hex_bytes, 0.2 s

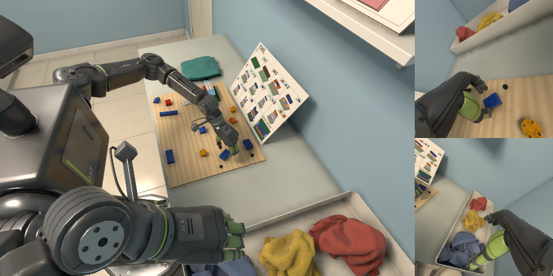R -21 406 85, 0 100 0, 99 0 16, 96, tips 15 -12 123, 21 106 124, 4 106 125, -13 107 122, -28 104 102. L 56 760 496, 0 100 0, -76 1 65, 42, tips 15 -19 124, 24 -75 125, 6 -75 125, -10 -40 66, -21 -39 60. Base. Camera 820, -2 80 60, 100 3 0

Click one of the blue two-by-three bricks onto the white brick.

8008008008008008000008008008008008008008008008008008008008008008007F980B80680080080091D800800800800800800800800800800800800800800800800800800
